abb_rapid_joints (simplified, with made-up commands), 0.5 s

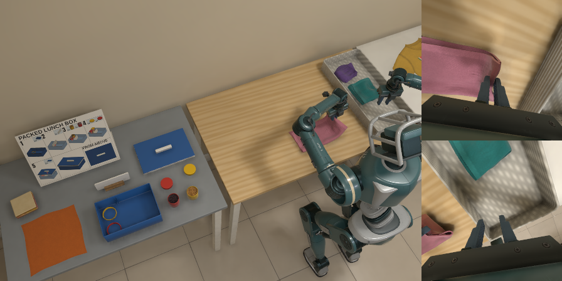R joints 129 63 -121 110 -73 89 -120, 414 -314 960, 0 0 -100, -31 -95 0, 33. L joints 101 5 -103 78 -74 73 -108, 470 -72 879, 1 -15 -99, 2 -99 15, 10. Torso joints 299. Base. Camera -409 993 2601, 49 -19 -85, -38 -93 -1
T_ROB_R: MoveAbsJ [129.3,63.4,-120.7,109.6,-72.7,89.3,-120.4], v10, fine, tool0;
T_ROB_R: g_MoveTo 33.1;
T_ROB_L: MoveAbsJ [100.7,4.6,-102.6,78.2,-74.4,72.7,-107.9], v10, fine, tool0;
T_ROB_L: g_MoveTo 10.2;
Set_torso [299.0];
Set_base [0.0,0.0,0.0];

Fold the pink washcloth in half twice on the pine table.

T_ROB_R: MoveAbsJ [129.3,63.4,-120.7,109.6,-72.8,89.3,-120.4], v10, fine, tool0;
T_ROB_L: MoveAbsJ [100.1,32.7,-95.7,97.6,-71.1,66.7,-116.6], v300, fine, tool0;
T_ROB_L: g_MoveTo 5.8;
Set_base [0.0,-0.1,0.0];
